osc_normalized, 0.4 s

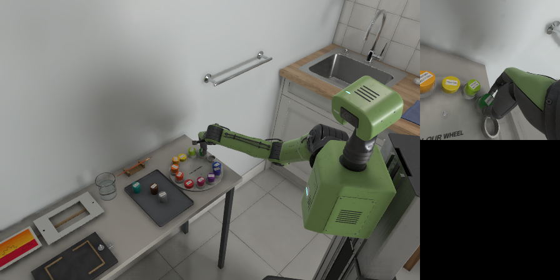R 498 -499 50, 2 -6 -100, 34 -94 7, 17, tips 15 25 124, 15 69 126, 7 45 63, -10 43 56. Base. Camera 376 678 1117, 6 -76 -65, -99 -11 4

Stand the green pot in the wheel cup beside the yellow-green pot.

[0.013, 0.006, 0.085, 0.004, -0.001, -0.026, 0.52, -0.004, -0.070, 0.009, -0.006, 0.079, 0.011, 0.000, 0.000, 0.000, 0.000, 0.000, 0.000, 0.000, 0.000, 0.000]
